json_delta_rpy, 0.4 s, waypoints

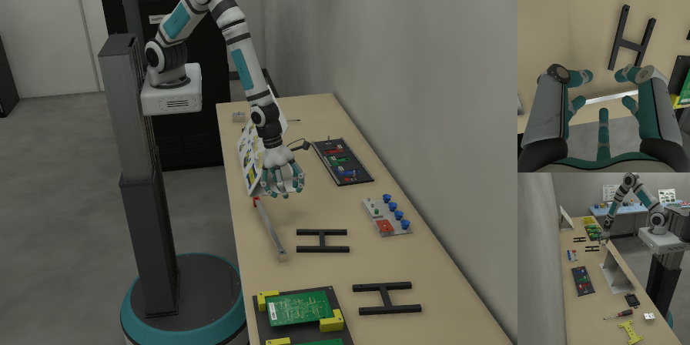R 414 -402 138, 21 -24 -95, -75 -66 0, 64, tips 0 -40 146, 38 -12 146, 24 33 146, -24 32 146, -38 -13 146. Base. Camera 228 -1739 977, 7 87 -50, 99 -10 -5

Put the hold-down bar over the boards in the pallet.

{"arm": {"position": {"x": -68.7, "y": -21.3, "z": -48.3}, "rotation": {"roll": 13.2, "pitch": 11.4, "yaw": 3.9}, "thumb": {"thumb_x": 0.0, "thumb_y": -0.2, "thumb_z": -0.3}, "index": {"index_x": -0.4, "index_y": 0.0, "index_z": 0.0}, "middle": {"middle_x": -0.3, "middle_y": -0.6, "middle_z": 0.0}, "ring": {"ring_x": -0.2, "ring_y": 0.2, "ring_z": 0.1}, "little": {"little_x": 0.6, "little_y": 0.0, "little_z": 0.0}}}
